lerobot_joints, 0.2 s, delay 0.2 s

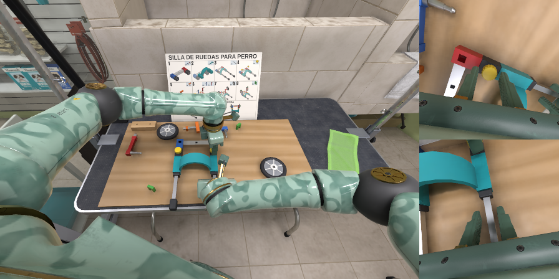R joints 75 -3 -115 96 52 -85 -58, 390 112 41, 52 23 -82, 41 -91 0, 28. L joints 77 31 -92 81 101 -89 -157, 516 170 59, 0 -1 -100, -82 -57 1, 36. Torso joints 347. Base. Head 22 50. Camera 134 29 598, 59 24 -77, 38 -93 0
{"right_j1.pos": 74.9, "right_j2.pos": -3.3, "right_j3.pos": -115.1, "right_j4.pos": 96.5, "right_j5.pos": 52.3, "right_j6.pos": -84.6, "right_j7.pos": -58.2, "right_grip.pos": 25, "left_j1.pos": 76.6, "left_j2.pos": 30.7, "left_j3.pos": -92.4, "left_j4.pos": 81.3, "left_j5.pos": 101.1, "left_j6.pos": -88.9, "left_j7.pos": -156.6, "left_grip.pos": 33, "t1.pos": 346.6, "forward.pos": 0.0, "left.pos": 0.0, "turn_left.pos": 0.0, "pan.pos": 22.1, "tilt.pos": 50.2}

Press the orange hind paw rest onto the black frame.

{"right_j1.pos": 80.9, "right_j2.pos": -1.5, "right_j3.pos": -110.3, "right_j4.pos": 107.1, "right_j5.pos": 61.8, "right_j6.pos": -94.1, "right_j7.pos": -54.0, "right_grip.pos": 25, "left_j1.pos": 81.9, "left_j2.pos": 32.5, "left_j3.pos": -91.8, "left_j4.pos": 85.9, "left_j5.pos": 107.3, "left_j6.pos": -95.1, "left_j7.pos": -152.3, "left_grip.pos": 33, "t1.pos": 346.7, "forward.pos": 0.0, "left.pos": 0.0, "turn_left.pos": 0.0, "pan.pos": 21.9, "tilt.pos": 50.2}
